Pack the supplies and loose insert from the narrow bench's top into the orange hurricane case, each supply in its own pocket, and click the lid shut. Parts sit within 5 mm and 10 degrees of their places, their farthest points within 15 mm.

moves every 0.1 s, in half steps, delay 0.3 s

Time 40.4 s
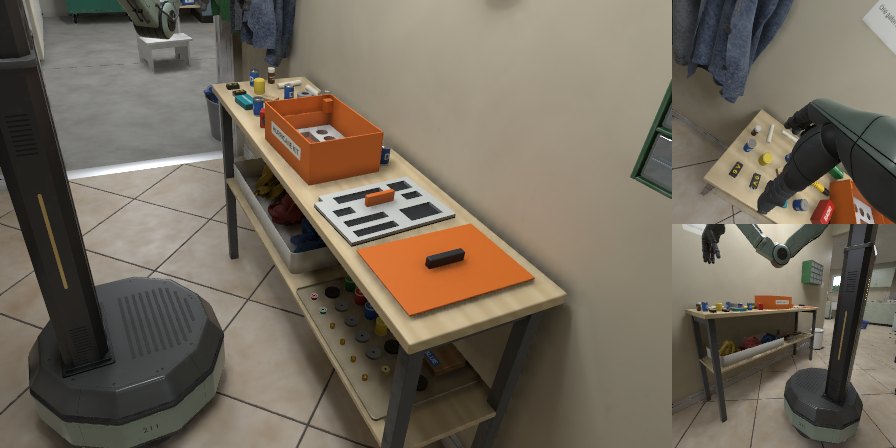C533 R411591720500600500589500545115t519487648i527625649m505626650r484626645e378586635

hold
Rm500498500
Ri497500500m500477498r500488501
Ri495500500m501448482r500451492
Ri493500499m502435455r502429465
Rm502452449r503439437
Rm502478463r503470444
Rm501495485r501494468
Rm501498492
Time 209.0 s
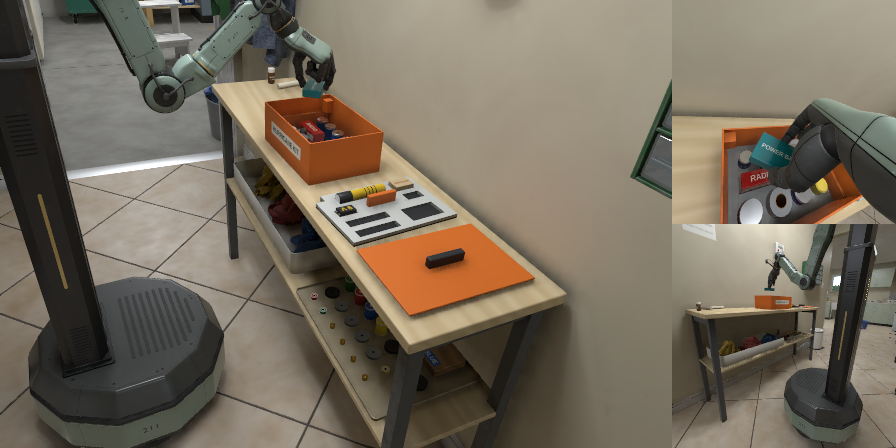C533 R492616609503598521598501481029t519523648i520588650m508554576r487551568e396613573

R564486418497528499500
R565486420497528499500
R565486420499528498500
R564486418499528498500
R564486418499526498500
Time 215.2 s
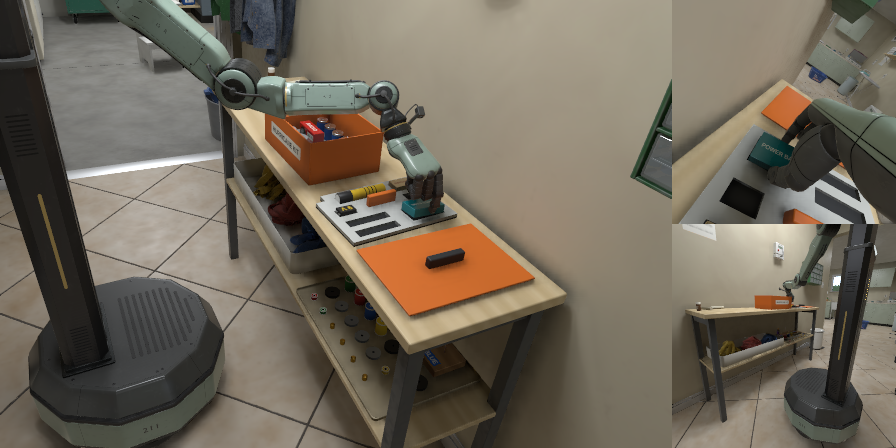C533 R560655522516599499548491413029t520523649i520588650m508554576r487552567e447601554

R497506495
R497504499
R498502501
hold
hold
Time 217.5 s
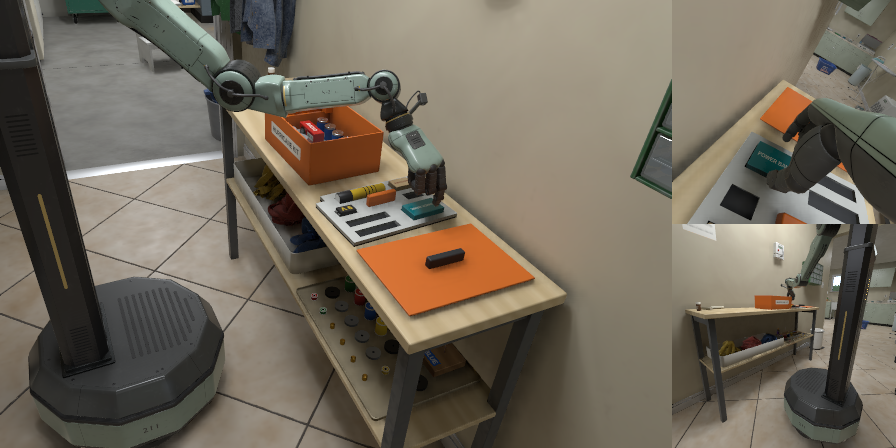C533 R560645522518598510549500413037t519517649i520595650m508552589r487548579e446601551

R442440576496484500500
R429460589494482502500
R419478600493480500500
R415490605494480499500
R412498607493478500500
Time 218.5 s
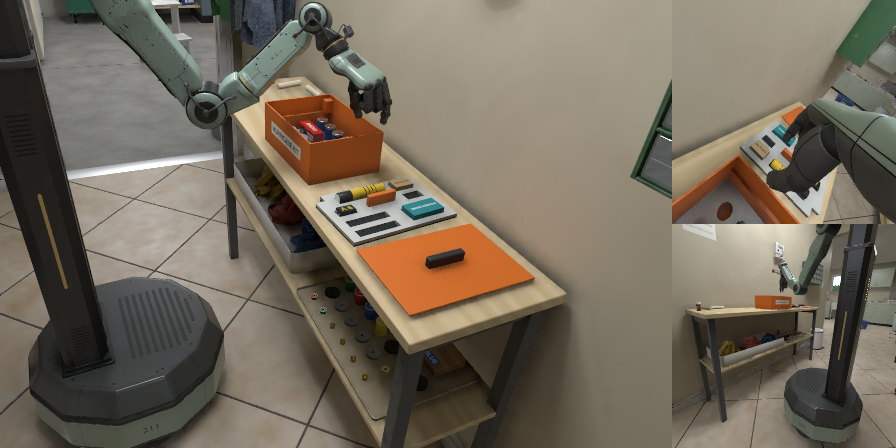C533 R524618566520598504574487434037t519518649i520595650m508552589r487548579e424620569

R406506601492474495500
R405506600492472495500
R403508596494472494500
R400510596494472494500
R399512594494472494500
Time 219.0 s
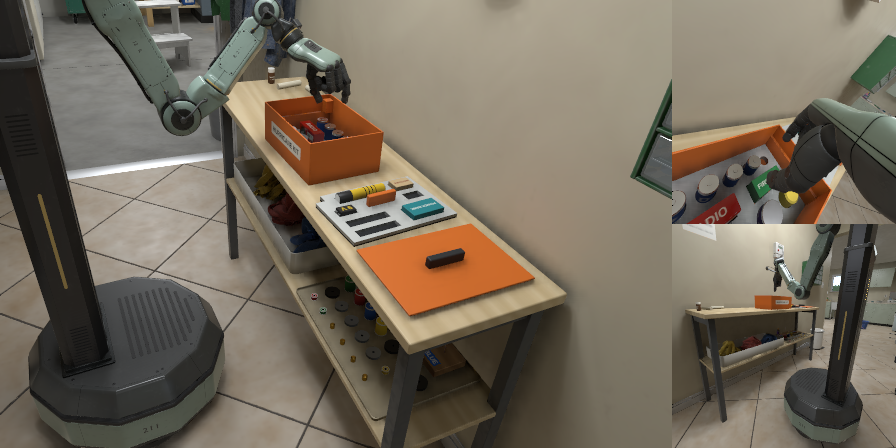C533 R500619594525597501587478455037t519518649i520595650m508552589r487548579e404630576

R400514591497472495500
R421512570498478497500
R462506534
hold
hold
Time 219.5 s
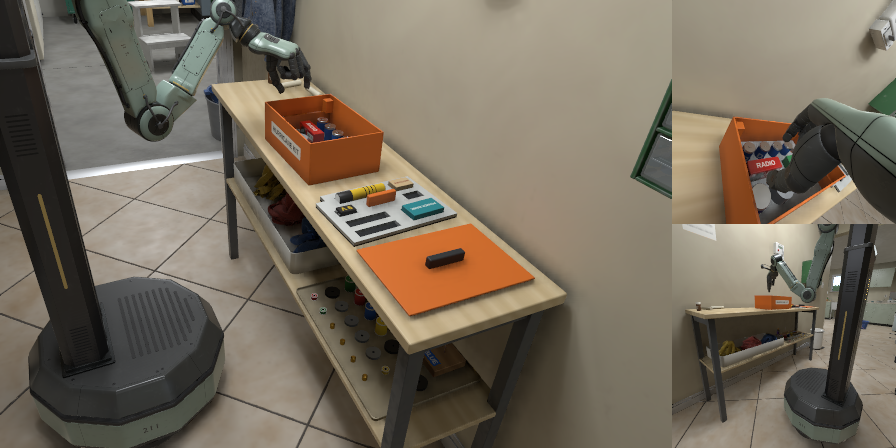C533 R473621620531595502593470480037t519518649i520595650m508552589r487548579e384635576

hold
R456506535498488497500
R413512571496478493500
R399514580496476491500
R401516576497476492500
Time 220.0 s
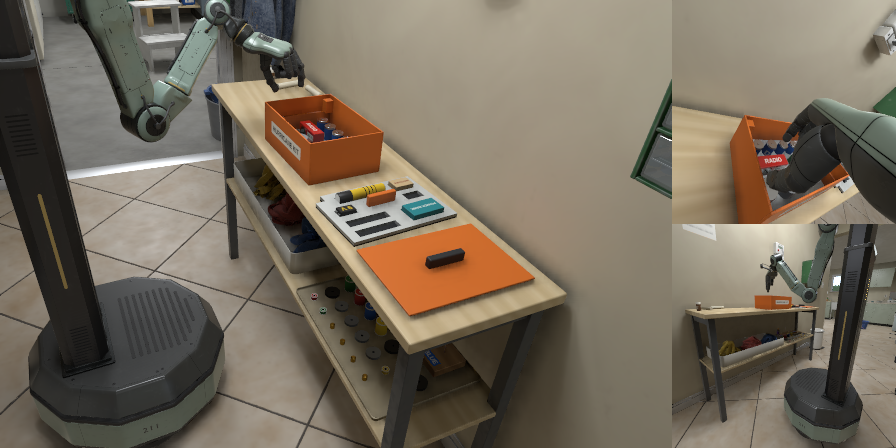C533 R470622623531595503594470483037t519518649i520595650m508552589r487548579e382635575

R400522574497476492500
R398526574497476492500
R394534571498476494500
R390542566500476493500
R389554557500476493500
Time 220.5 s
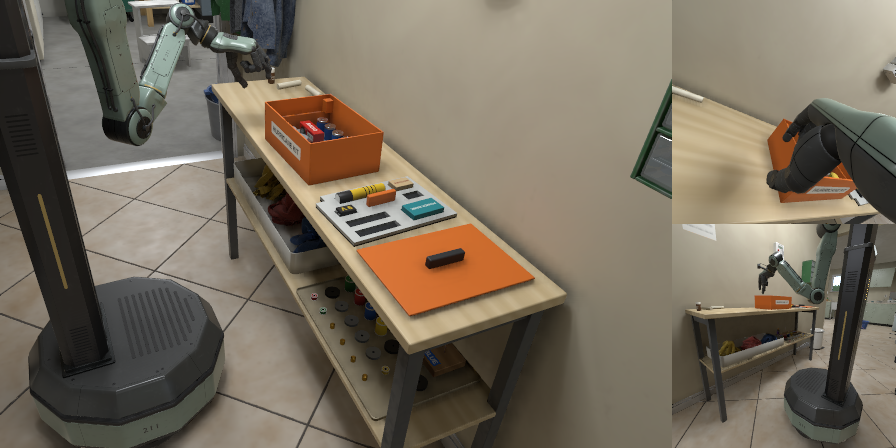C533 R443626645538592507592461506037t519518649i520595650m508552589r487548579e372637570

R391566549500476496500
R395580537500478496500
R399590525501480494500
R408598512501480494500
R415608501500482496500
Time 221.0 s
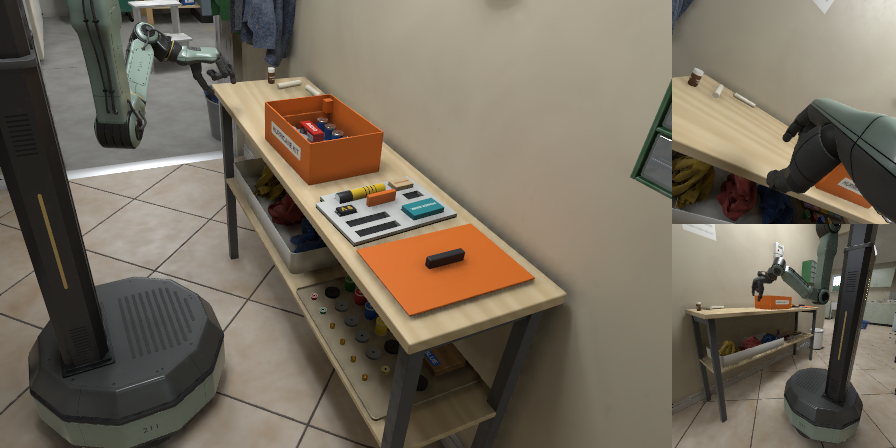C533 R413641662543589514586455525037t519518649i520595650m508552589r487548579e369637563

R423614488501486497500
R430616481500490500500
R436616475
R444610472
R453592476499498503500
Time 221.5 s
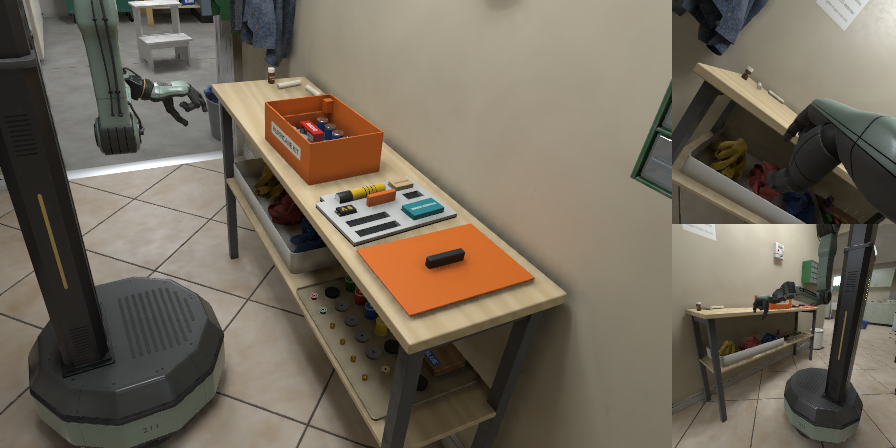C533 R389669663546586521578450537037t519518649i520595650m508552589r487548579e371637555

R465572482
R479544490
R492516495
R499502498
hold
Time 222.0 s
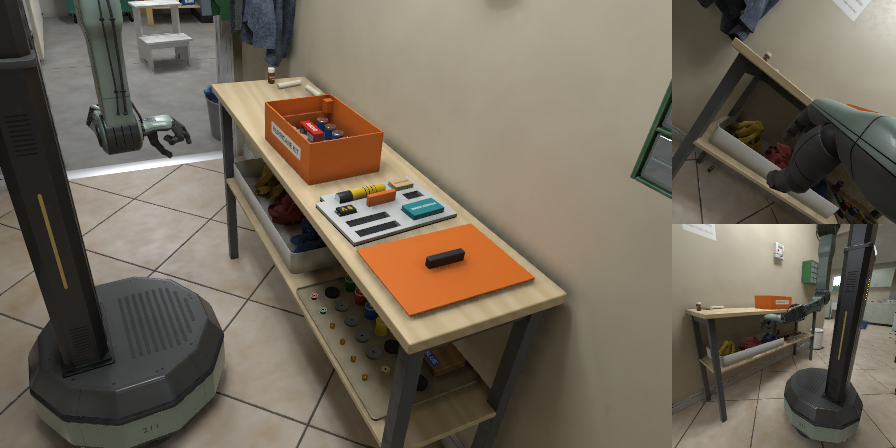C533 R377694657545586522577450539037t519518649i520595650m508552589r487548579e371637557

R500500500500500500500
hold
hold
R500504519490496507500t500502500i500498500
R502508537480490513500t500505500i500495500
R503508541477486515500i500495500
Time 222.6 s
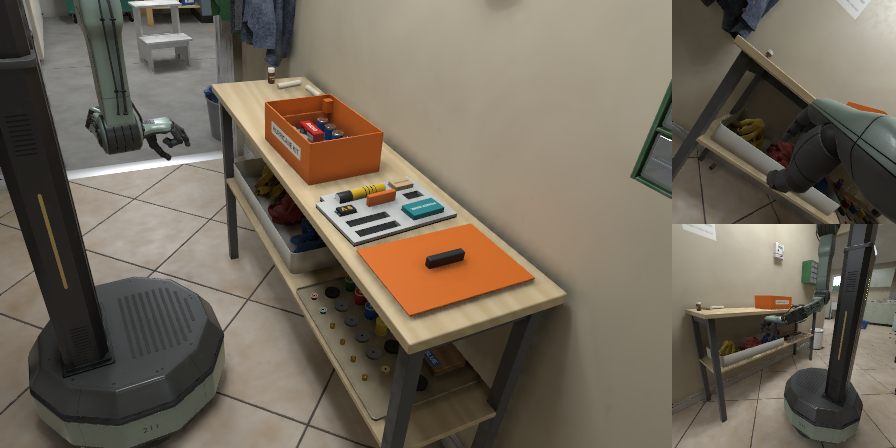C533 R376695657545587522577450539037t519518649i520595650m508552589r487548579e371637557

R503508538475486516500t500505500i500495500
R503506538474486515500t500505500i500494500
R502506537471486514500t500500499i500499500
R501508535471486514500t500505499i500494499
R503508534473486513500t500501500i500498500
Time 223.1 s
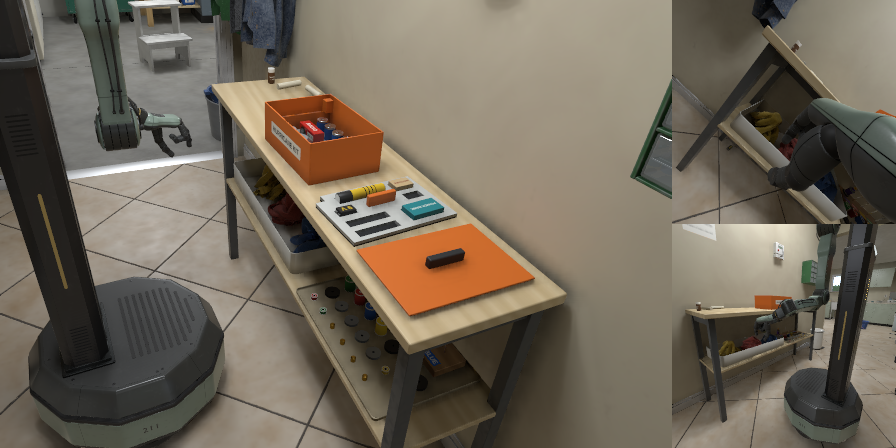C533 R376698666531595507578470555029t519523649i520590650m508552589r487548579e368637561

R503506534473484513500t500503500i500495499
R500506533472484511500t501509498i501490498m500500497r500500497
R500508533470486510500t500501500i500501500m500500501r500500501
R501508535470486510500r500500501
R503508534470486510500t499495501i499506501
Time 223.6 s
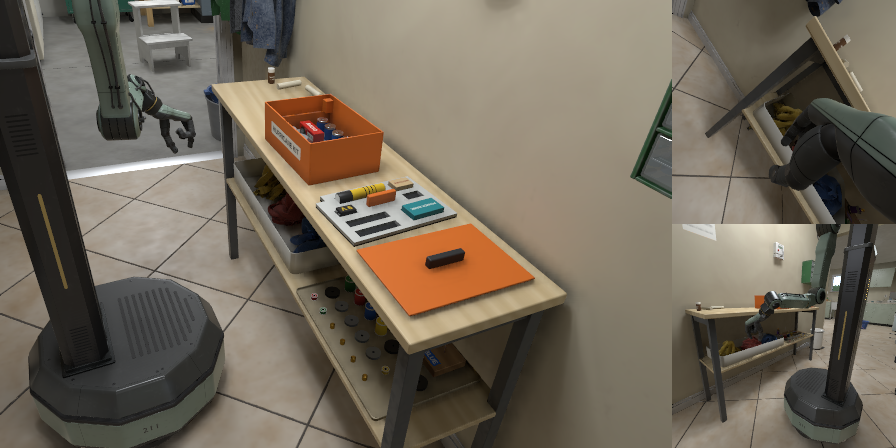C533 R376700674519597484571498570022t519527649i520584650m508552589r487548579e366636574

R501510535470486510500
R500510536469486508500t500499500
R500510536470486505500
R498510534474488505500
R500510533476490504500
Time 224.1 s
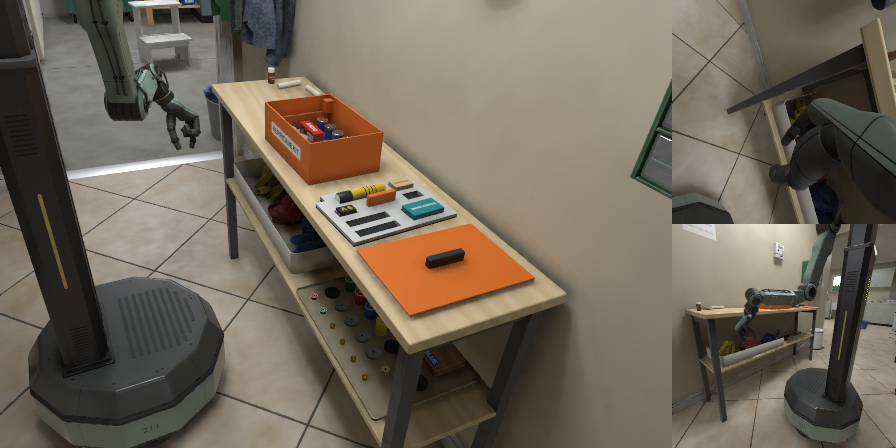C533 R377703683515590458560526576023t519527649i520585650m508552590r487548580e364631594

R501508531479490504500
R499506527485492503500
R498506523487494501500
R500504514
hold
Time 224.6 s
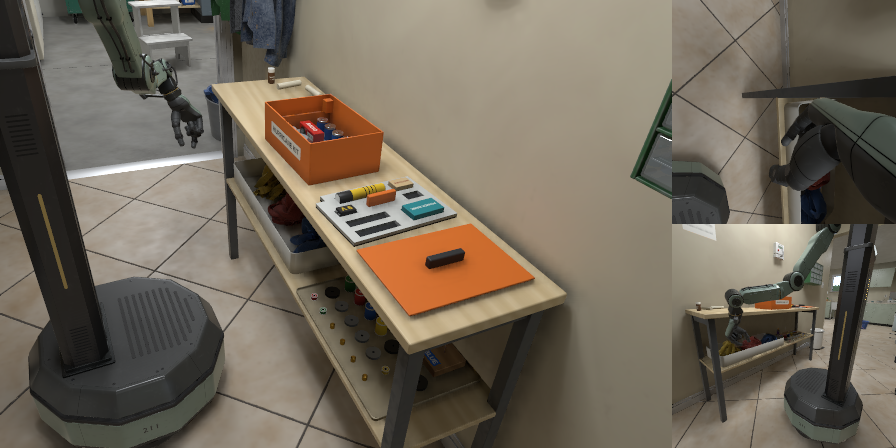C533 R377705691517578439550547573023t519527649i520585650m508552590r487548580e363619619

hold
hold
hold
R502500499 B500500501
B500500502
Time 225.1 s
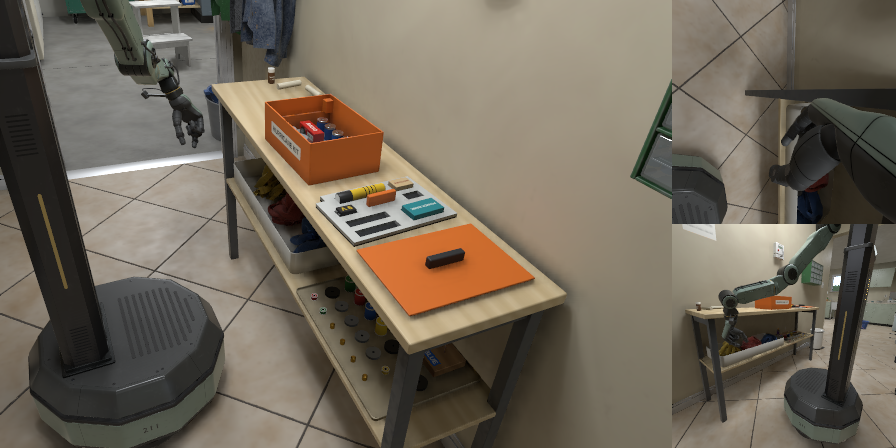C533 R377705694517575436548550572023t519527649i520585650m508552590r487548580e363611629

R502500499 B500500504
R504500500 B500500505
R507500500 B500500506
R509500499500502500500 B500500507
R511500498 B500500509
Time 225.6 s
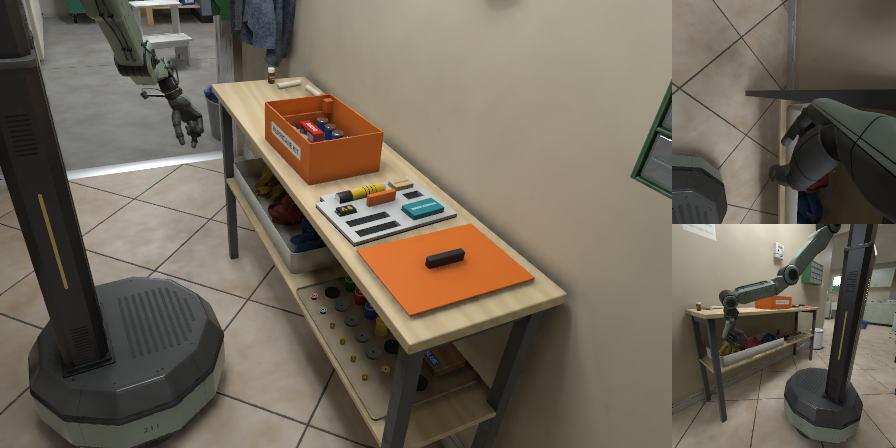C533 R376706694518575436548550572023t519527649i520585650m508552590r487548580e363612628

R515500497500504500500 B500500510
R517500496 B500500511
R519498497500504500500 B500500511
R521500496500504500500 B500500513
R524500496500504500500 B500500514
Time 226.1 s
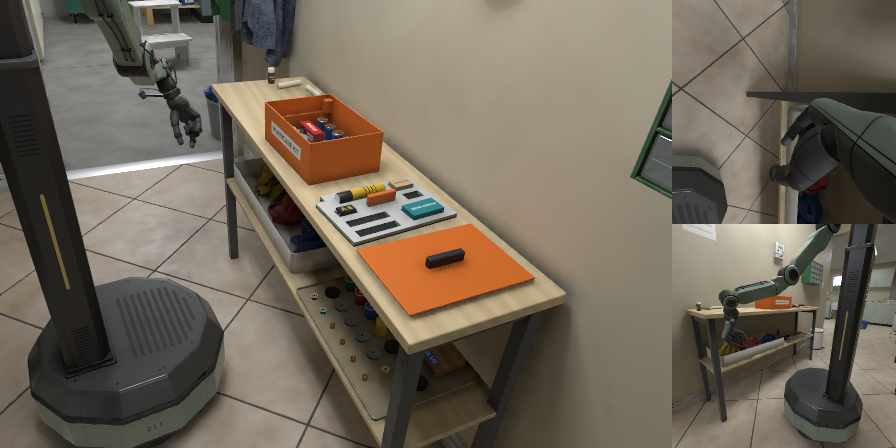C533 R375706694518575436547550573023t519527649i520585650m508552590r487548580e362612628

R526500495500506500500 B500500515
R528500496500506500500 B500500515
R530500495500506500500 B500500517
R532500494500506500500 B500500518
R532500494500506500500 B500500519
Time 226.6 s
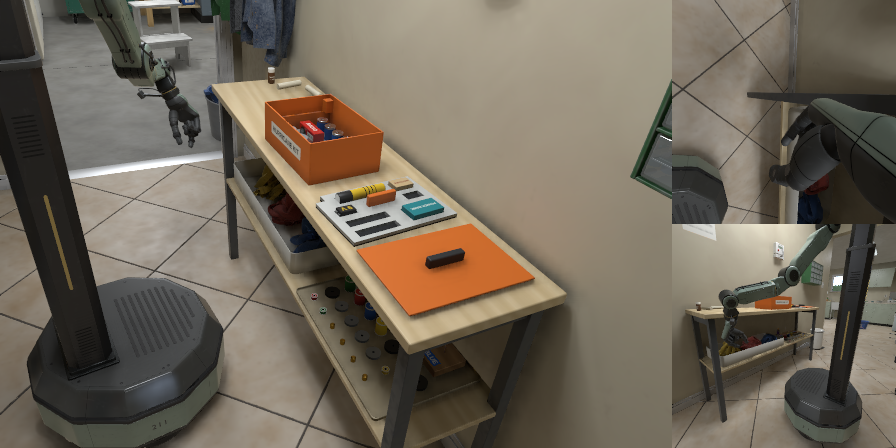C533 R374706694519575437546550573023t519527649i520585650m508552590r487548580e361613628

R536498496499506498500 B500500519
R538498497499508498500 B500500520
R539500494500508500500 B500500520
R541500493500508500500 B500500521
R541500493500508500500 B500500522
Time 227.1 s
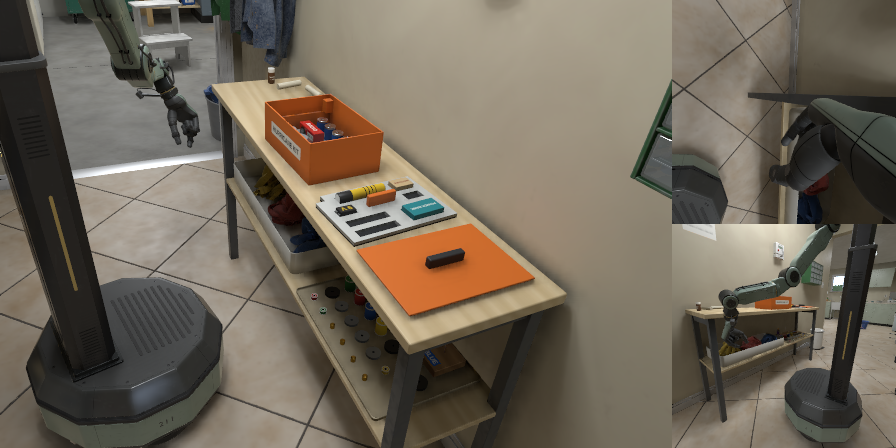C533 R373705694520575436546550573023t519527649i520585650m508552590r487548580e360615627

R542500494500508500500 B500500523
R543500493500508500500 B500500523
R545500492500508500500 B500500523
R547500491499508498500 B500500524
R546500494499508498500 B500500524
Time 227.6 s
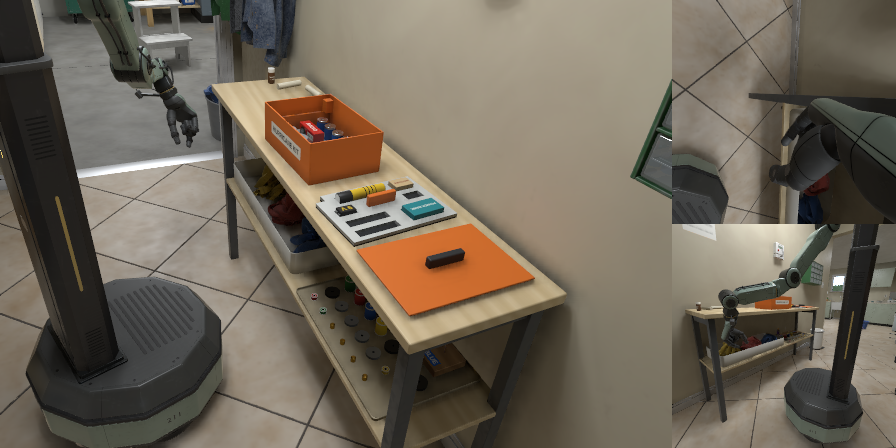C533 R372706695519575437545550573023t519527649i520585650m508552590r487548580e359616627

R546500494500510500500 B500500524
R548500493500510500500 B500500524
R549500492500510500500 B500500524
R551500493502510499500 B500500524
R548500493502508499500 B500500524
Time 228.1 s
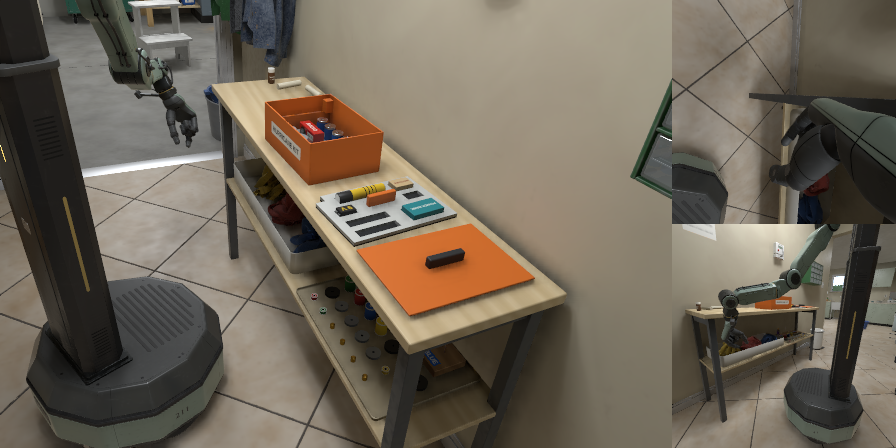C533 R371706694519575436545551573023t519527649i520585650m508552590r487548580e359617627

R548500493500508500500 B500500524
R548498493499510498500 B500500524
R548498493499510498500 B500500524
R548500493500508500500 B500500524
R548500493500508500500 B500500523
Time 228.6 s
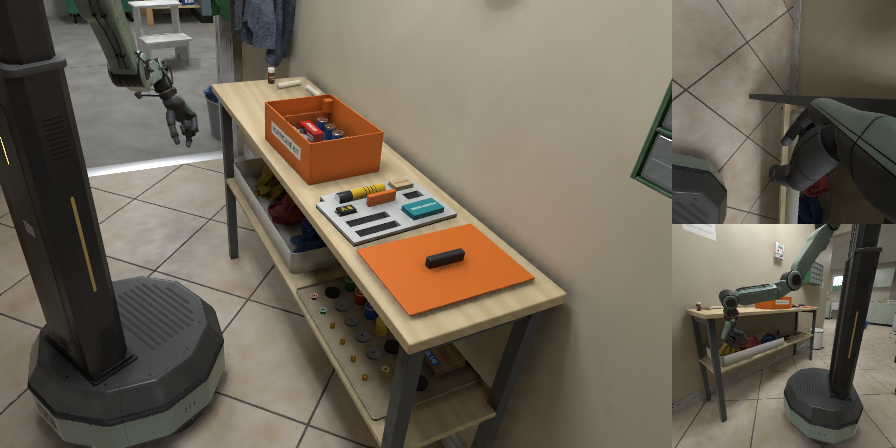C533 R371706694520575437545550574023t519527649i520585650m508552590r487548580e358619626

R548500493500510500500 B500500522
R548500493500510500500 B500500522
R545500492500508500500 B500500522
R543500493499508498500 B500500521
R543500493499508498500 B500500520
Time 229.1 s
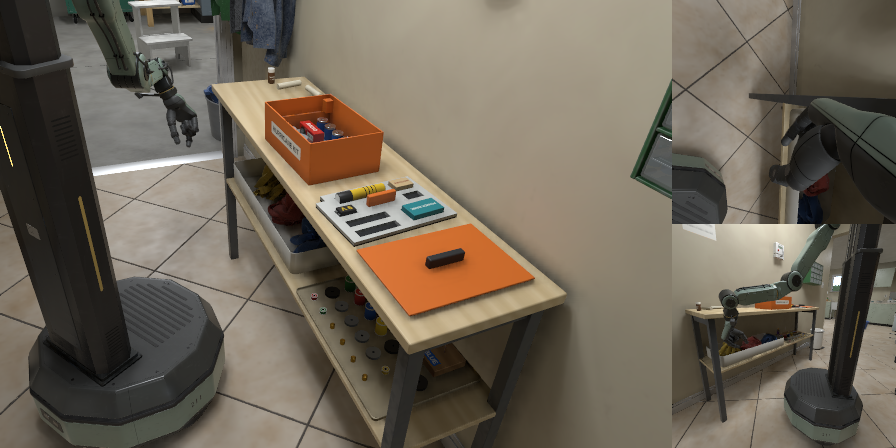C533 R372706694519575437545550573023t519527649i520585650m508552590r487548580e357620625

R543500496500508500500 B500500520
R542500494500508500500 B500500519
R539498494502508499500 B500500518
R539500494502508499500 B500500517
R537500495500508500500 B500500516
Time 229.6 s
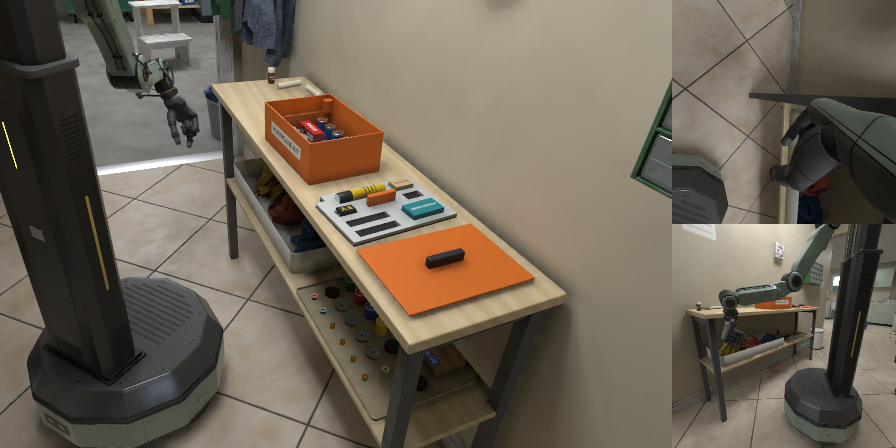C533 R372706694519575436545551573023t519527649i520585650m508552590r487548580e357620625

R534500494500506500500 B500500515
R532500494499506498500 B500500515
R530500495499506498500 B500500514
R528500496500506500500 B500500512
R528500496500506500500 B500500511
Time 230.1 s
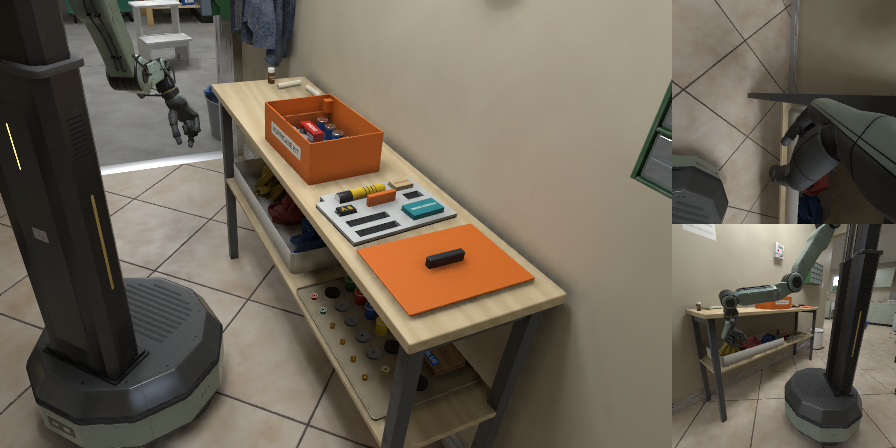C533 R373706694519575437546550573023t519527649i520585650m508552590r487548580e357621625

R526500495500504500500 B500500510
R522500498500504500500 B500500509
R519500497500504500500 B500500507
R518498498 B500500506
R517500496500502500500 B500500505
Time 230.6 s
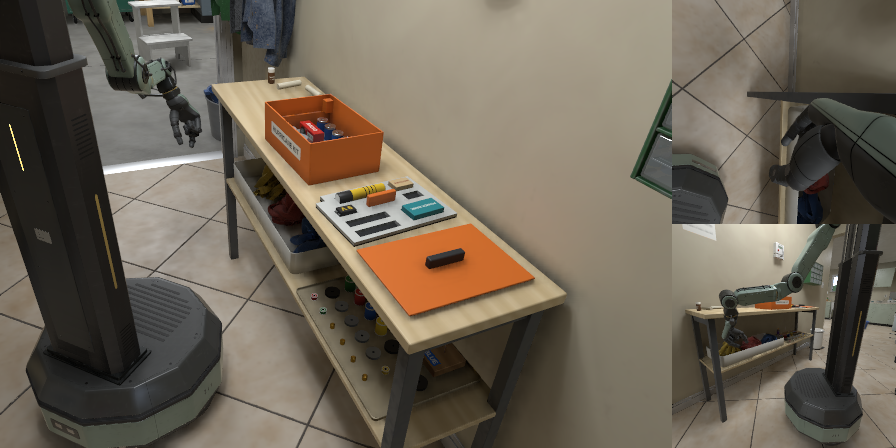C533 R375706694518575436547551573023t519527649i520585650m508552590r487548580e357621625

R513500499 B500500505
R509500499500502500500
R509500499 B500500502
R509500499500502500500
hold
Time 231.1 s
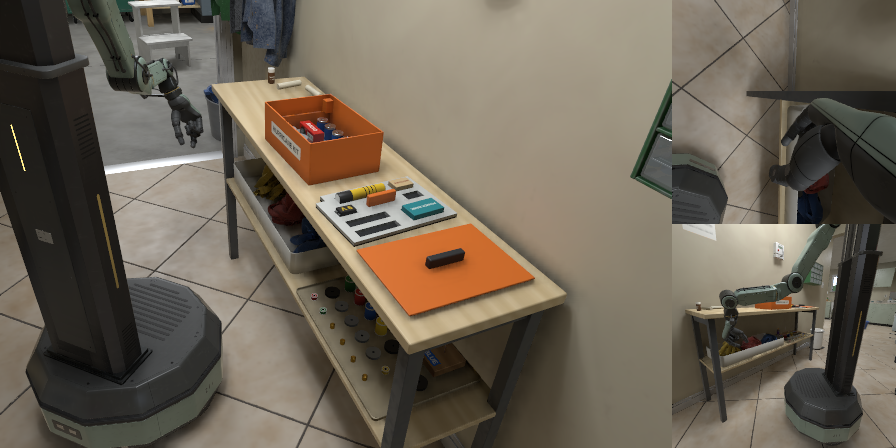C533 R376706694518575436547551572023t519527649i520585650m508552590r487548580e357622625

R504498500
R502498499
R502500499
hold
hold
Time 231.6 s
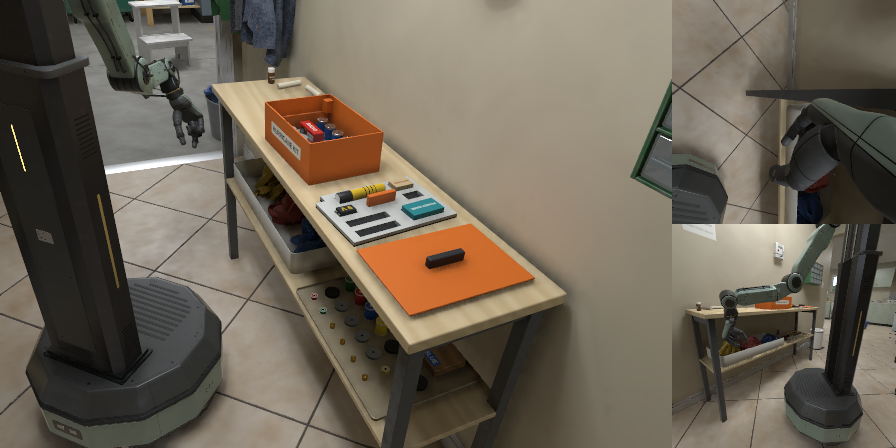C533 R377705693517575436548551572023t519527649i520585650m508552590r487548580e357622625

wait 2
R500504500
R500512500e500512500
R500518500e499522498
R500524500e501528497
R500528500e500530500
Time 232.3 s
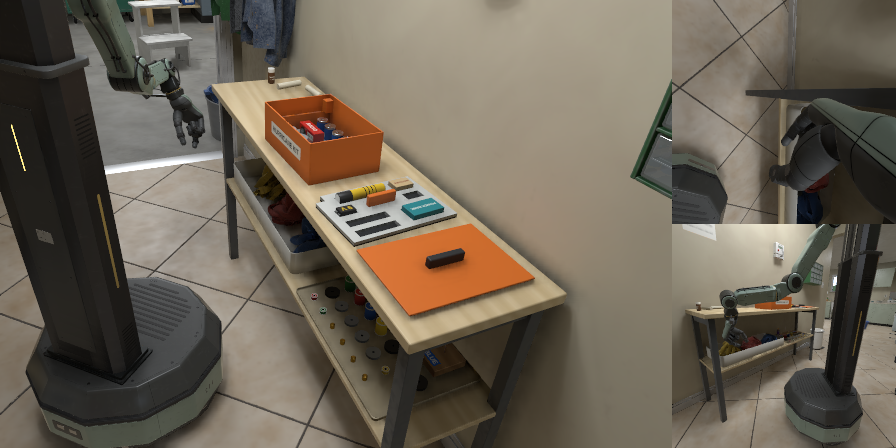C533 R377706693517575436548551572023t519527649i520585650m508552590r487548580e358622625

R500536500e500536500
R500542500e500540500
R500546500e500540500
R500550500e499538503
R500548500e499538503
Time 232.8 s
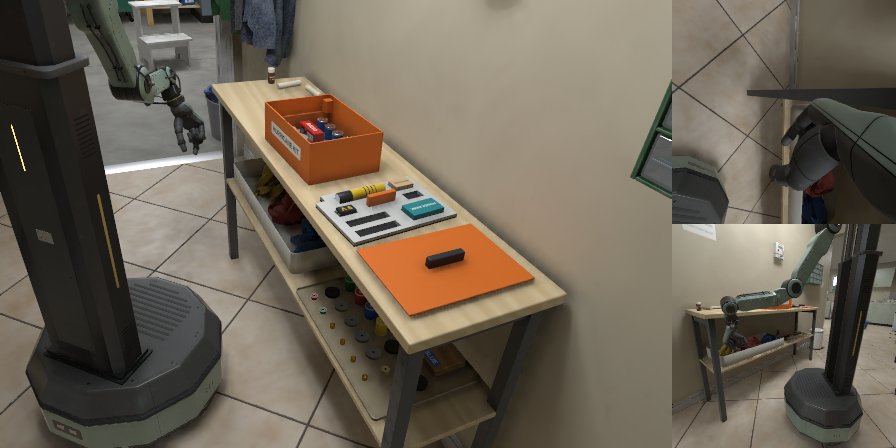C533 R377714693517575436548551572023t519527649i520585650m508552590r487548580e358630625

R500540500e500540500
R500536500e501542497
R500538500e501542497
R500540500e499542498
R500540500e500542500
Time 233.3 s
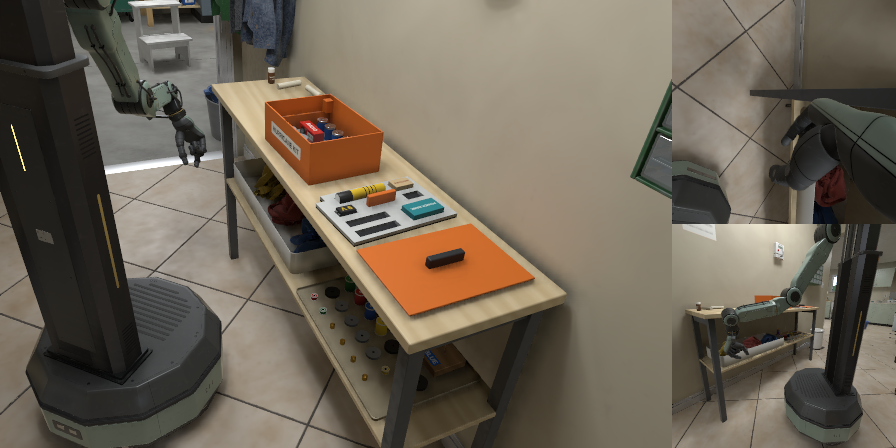C533 R377727693517575436548551572023t519527649i520585650m508552590r487548580e358640625

R500542500e500542500
R500542500e500542500
R500544500e500542500
R500540500e499542498
R500540500e500540500
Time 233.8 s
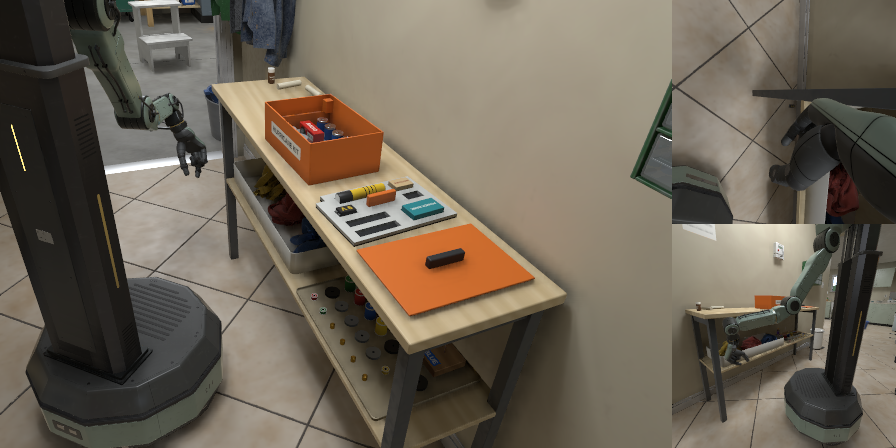C533 R377738693517575436548551572023t519527649i520585650m508552590r487548580e358652625

R500542500e500540500
R500540500e499542498
R500540500e500542500
R500540500e500540500
R500538500e500540500
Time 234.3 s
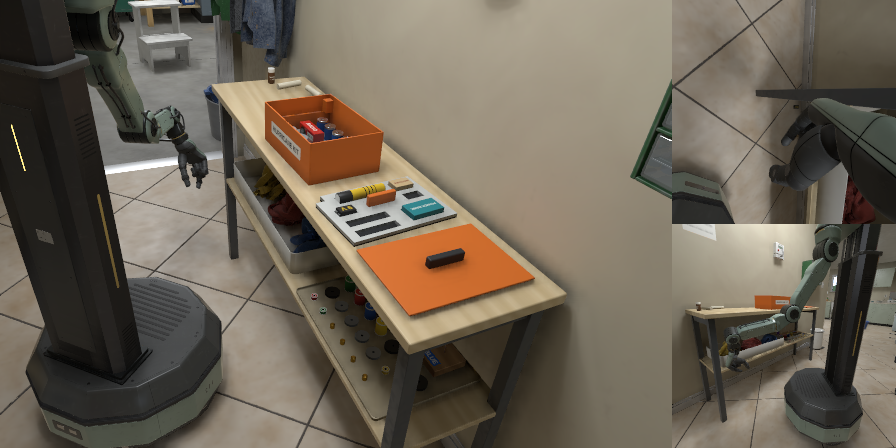C533 R377750693517575436548551572023t519527649i520585650m508552590r487548580e358664625

R500538500e501540497
R500538500e501540497
R500542500e500540500
R500542500e500540500
R500538500e501542497
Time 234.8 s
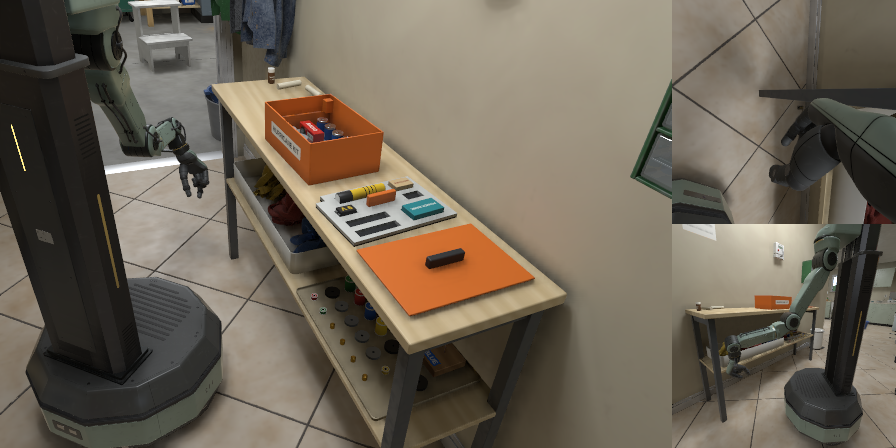C533 R377761693517575436548551572023t519527649i520585650m508552590r487548580e358675625

R500538500e501542497
R499542498e500540500
R500540500e500540500
R500538500e500542500
R500540500e500542500
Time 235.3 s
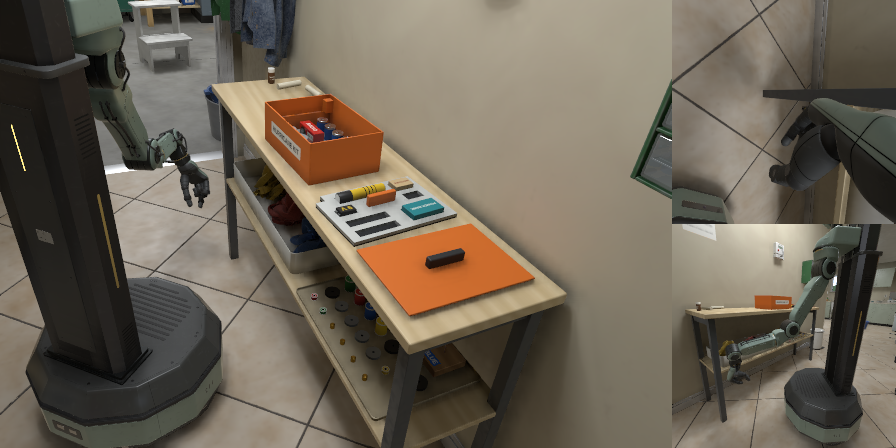C533 R377772693517575436548551572023t519527649i520585650m508552590r487548580e358687625

R500542500e500540500
R500540500e500540500
R500540500e500540500
R500540500e500540500
R500540500e500540500
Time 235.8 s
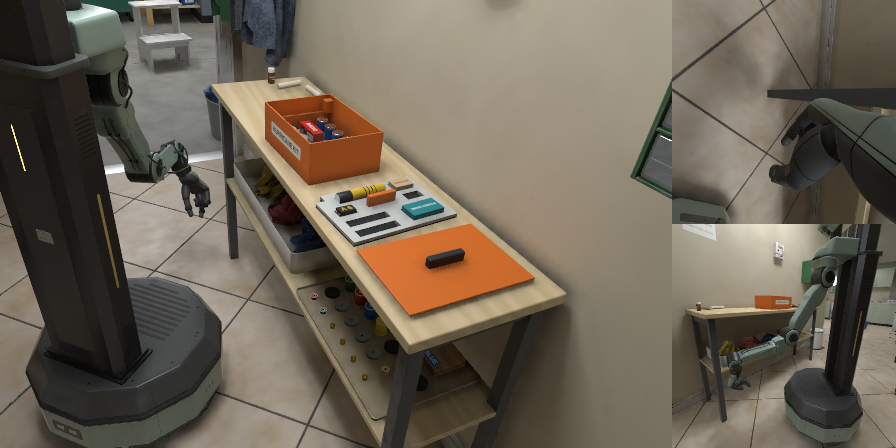C533 R377784693517575436548551572023t519527649i520585650m508552590r487548580e358698625

R500540500e500540500
R500540500e500540500
R500538500e500540500
R500536500e501540497
R500530500e500542496
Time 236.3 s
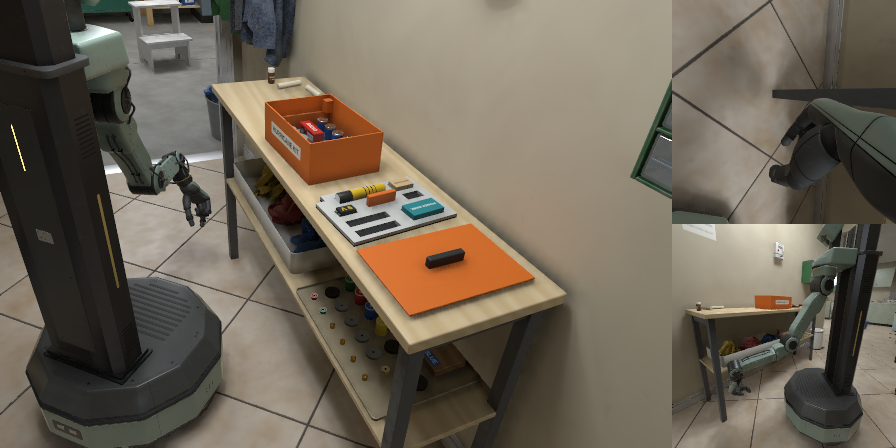C533 R377795693517575436548551572023t519527649i520585650m508552590r487548580e358709625

R500524500e500538496
R500518500e501526497
R500510500e500512500
R500506500
hold
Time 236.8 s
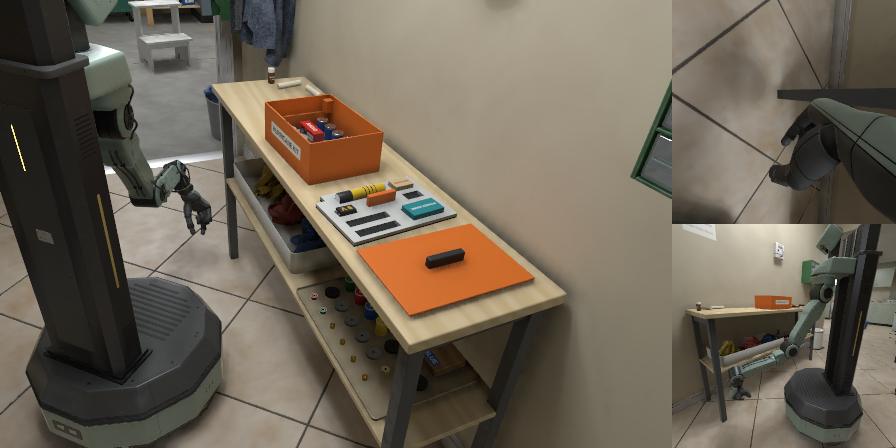C533 R377804693517575436548551572023t519527649i520585650m508552590r487548580e358720624

hold
hold
R500502500
R500510500e500510500
R500520500e500524500
R500532500e501534497
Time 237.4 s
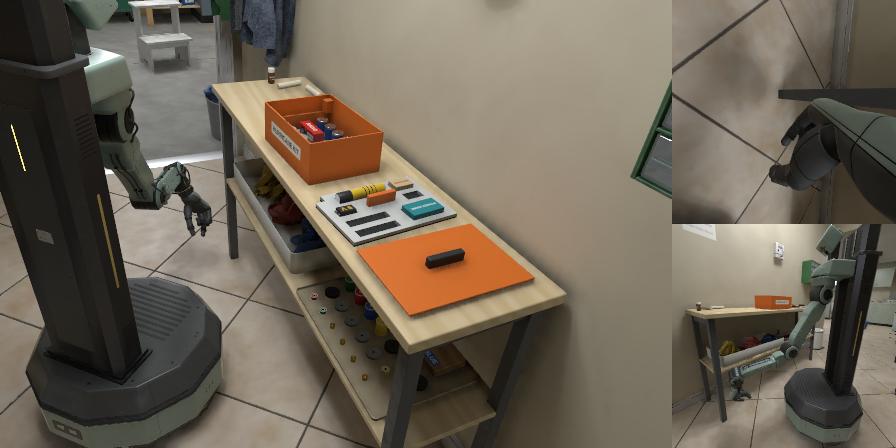C533 R377806693517575436548551572023t519527649i520585650m508552590r487548580e358722624

R500542500e500538500
R500550500e499538503
R500550500e499538503
R500544500e500540500
R500540500e501542497
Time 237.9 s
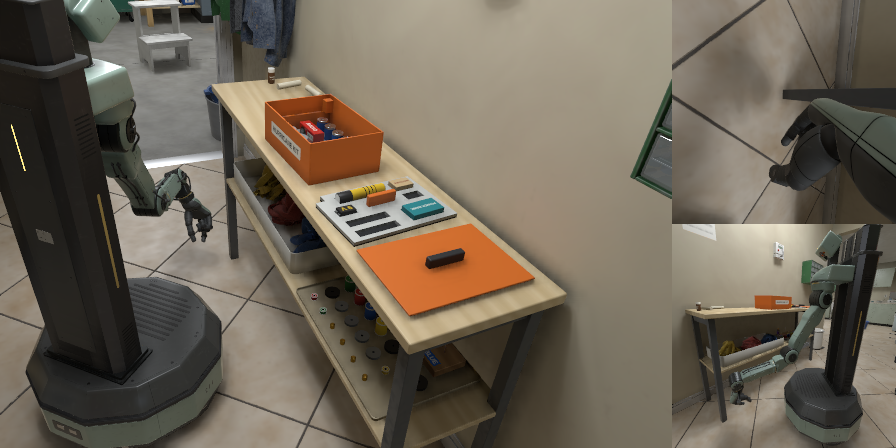C533 R377814693517575436548551572023t519527649i520585650m508552590r487548580e358728625

R500540500e501542497
R500542500e500542500
R500542500e500542500
R500540500e500542500
R500540500e500542500
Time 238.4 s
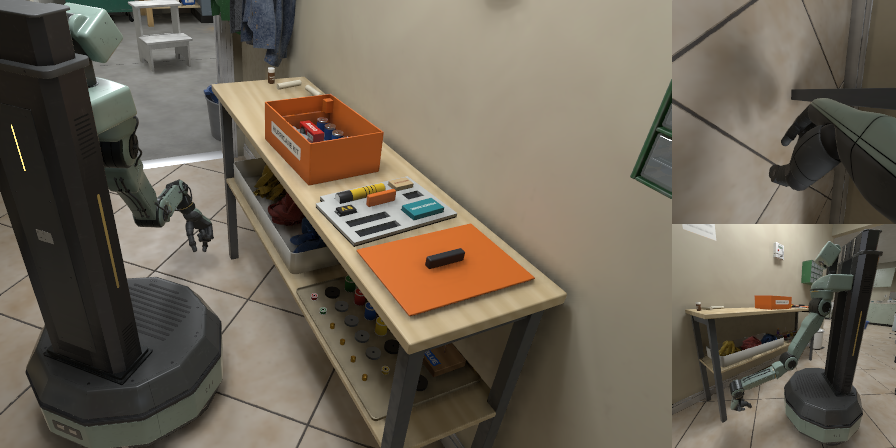C533 R377826693517575436548551572023t519527649i520585650m508552590r487548580e358739625

R500540500e500542500
R500540500e501542497
R500540500e499542498
R500544500e500542500
R500542500e500542500
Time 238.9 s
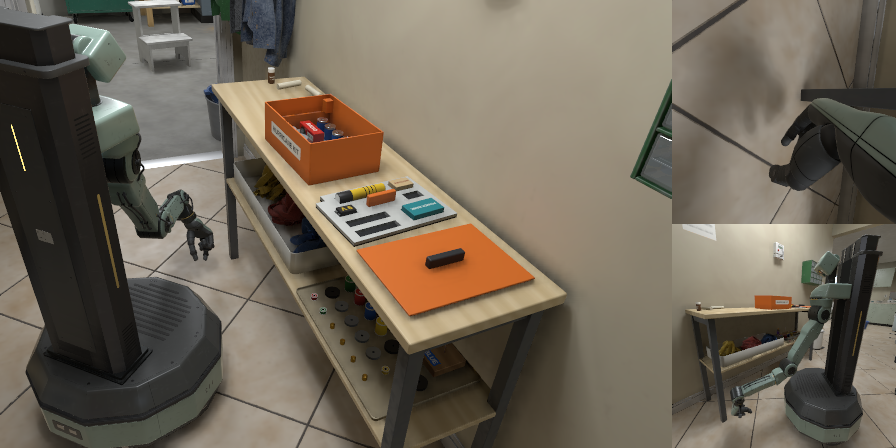C533 R377838693517575436548551572023t519527649i520585650m508552590r487548580e358751625

R500540500e500542500
R500536500e501542497
R500528500e501544494
R500516500e500530496
hold
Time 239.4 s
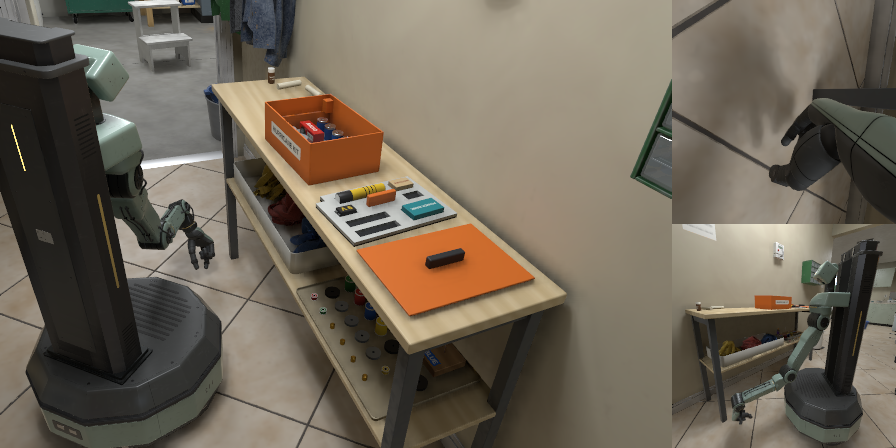C533 R377849693517575436548551572023t519527649i520585650m508552590r487548580e358763625

R500502500
hold
hold
hold
R527500501503492501500t500501500
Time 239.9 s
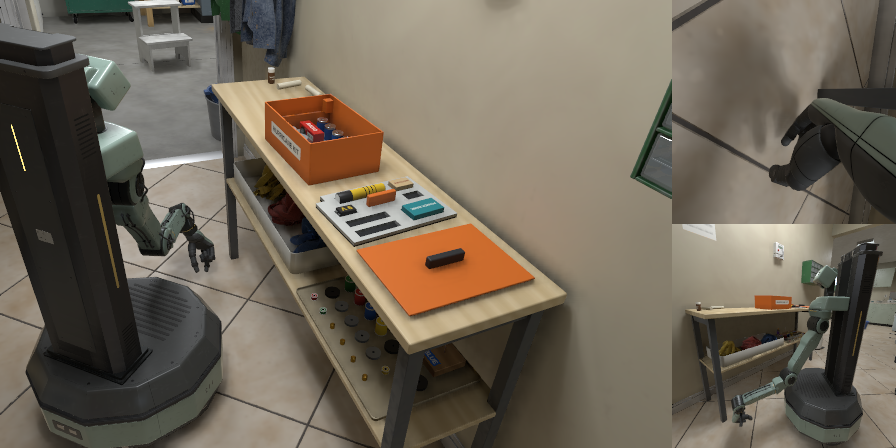C533 R377853693517575436548551572023t519527649i520585650m508552590r487548580e358769624

R554500503507484503500
R568502501509482503500
R573502503509482503500
R576502503508480505500
R576502503508480505500t500499500
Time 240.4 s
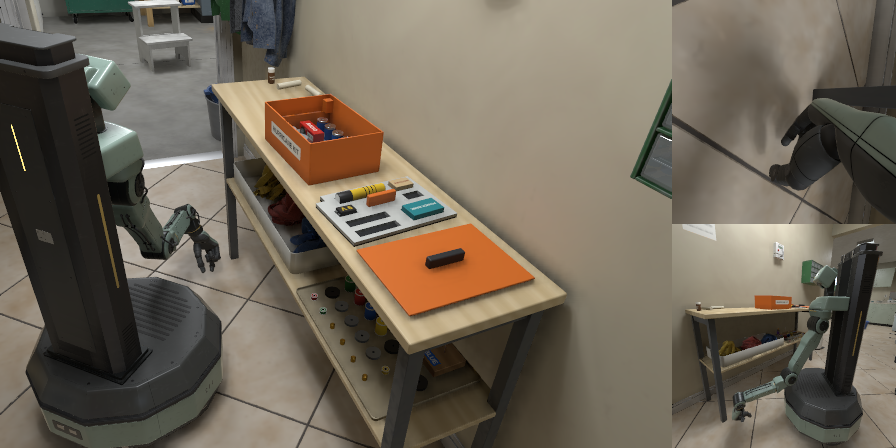C533 R385853694521577440541549577022t519527649i520585650m508552590r487548580e360771622

R575502502508480505500
R573502503508480505500
R574502504506480506500
R574502504506480506500
R576500503506482506500
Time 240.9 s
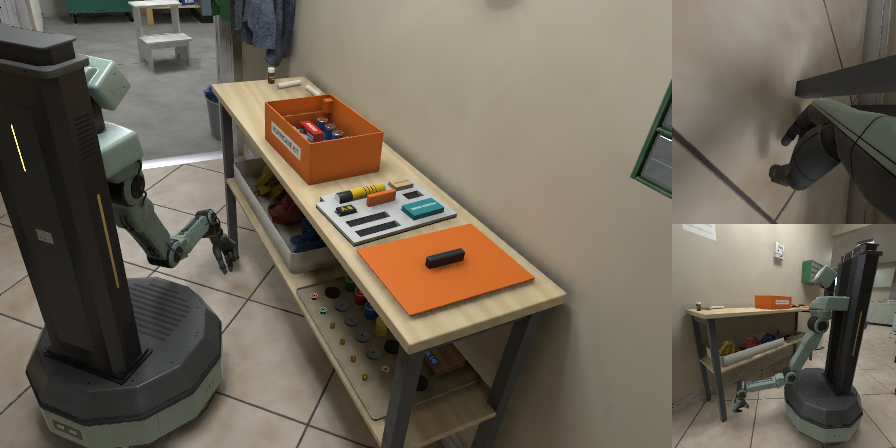C533 R407853695528582451523544587022t519527649i520586650m508552590r487548580e368773615

R575500502507482507500
R573500503509480506500
R574500504509478503500
R573500503511478502500
R569500500514478500500
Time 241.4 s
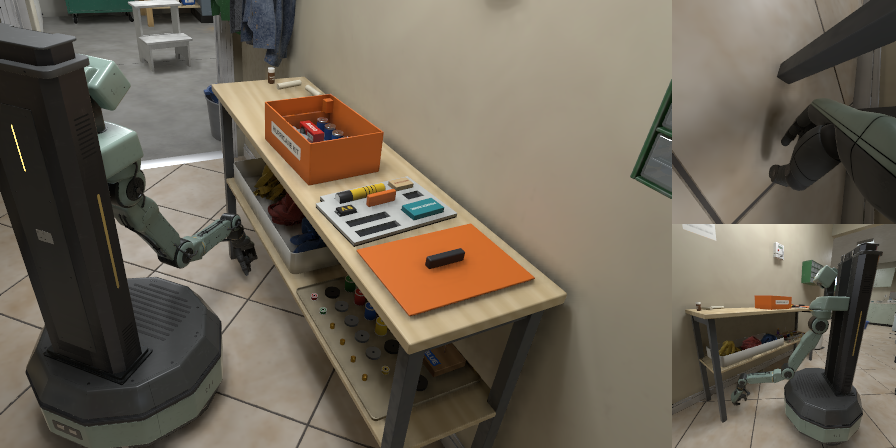C533 R428854696530587461504540592023t519527649i520586650m508552590r487548580e377772615

R562498500519480497500
R553498501522482493500
R545496499523482492500
R539496498523484492500
R535496499525488491500
